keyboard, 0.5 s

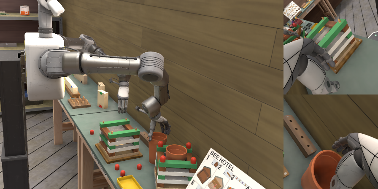R 134 768 1544, -3 100 -3, 64 4 77, 104, tips 8 -19 128, 25 122 130, 6 122 130, -11 122 126. L -86 752 1853, 0 100 0, -8 0 100, 35, tips 14 -25 134, 25 -76 135, 6 -76 135, -12 -77 132. Camera 926, 2 33 94, 100 -7 0

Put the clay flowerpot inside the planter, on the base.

R> f3 thumb 0 4 2 index 0 -6 3 middle 0 -3 1 ring 0 -2 2
